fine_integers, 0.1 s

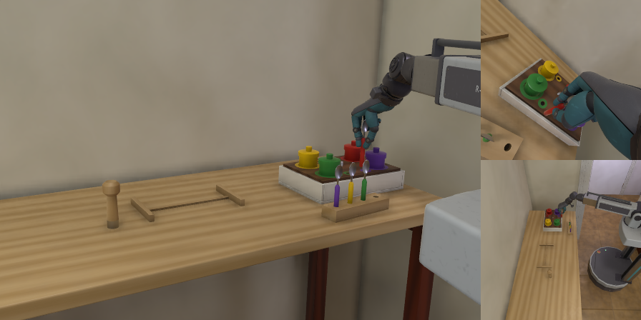R 731 -55 148, 0 0 -100, 97 25 0, 3, tips 15 37 122, 23 54 121, 6 56 123, -8 28 64, -17 31 57. Base. Camera -462 670 464, 92 -30 -26, -31 -95 2
73077,-5498,14823,-19280,-24803,-31,287,1521,3684,12160,2321,5357,12082,608,5583,12266,-771,2827,6414,-1721,3058,5657,0,0,0

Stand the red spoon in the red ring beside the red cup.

78025,-5800,15133,-19434,-24747,-107,0,1621,4977,11660,2232,4966,12012,527,4906,11999,-777,2923,6249,-1649,3086,5794,-2,-5,1
